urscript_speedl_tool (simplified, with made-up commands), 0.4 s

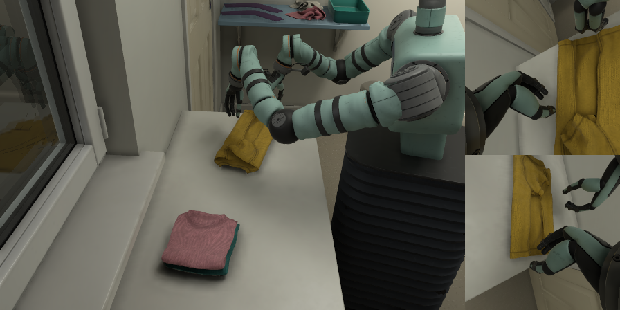R 156 660 1268, 20 94 26, -87 29 -39, 26, tips 12 20 104, 18 59 105, 3 59 105. L 13 650 1159, 5 93 -35, 48 -33 -81, 26, tips 13 -20 105, 18 -59 105, 3 -59 105. Base. Camera 1542, 1 58 82, 100 -1 0

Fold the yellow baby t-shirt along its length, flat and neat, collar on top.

right: speedl(in_tool([0.005, -0.013, 0.001, -0.27, -0.18, -0.33]), a=5)
right: rq_move(172)
right: set_thumb([0.000, 0.000, 0.000])
right: set_index([0.000, 0.002, 0.000])
right: set_middle([0.000, 0.000, 0.000])
left: speedl(in_tool([0.055, -0.045, -0.026, 0.26, -0.25, 0.43]), a=5)
left: rq_move(170)
left: set_thumb([0.000, 0.000, 0.000])
left: set_index([0.000, -0.003, 0.000])
left: set_middle([0.000, 0.000, 0.000])
set_base([0.000, 0.000, 0.000])
